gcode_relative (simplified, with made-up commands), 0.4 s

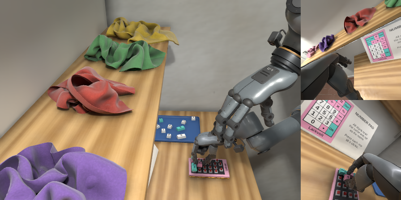R 422 -303 46, 17 -9 -98, 73 -66 19, 3, tips 16 32 123, 25 59 125, 6 44 73, -13 40 65. L 500 0 394, 0 0 -100, -100 0 0, 96, tips 17 13 122, 29 -106 123, 6 -107 125, -18 -107 121. Camera 825 399 715, -27 -84 -47, -95 32 -3

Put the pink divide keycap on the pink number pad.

T1 G91 G1 X0.0 Y0.0 Z0.0 A0.0 B0.0 C0.0 S3.3
T1 M100 (thumb) -0.4 -3.9 0.7
T1 M100 (index) -0.1 3.7 0.2
T1 M100 (middle) 0.0 0.1 0.4
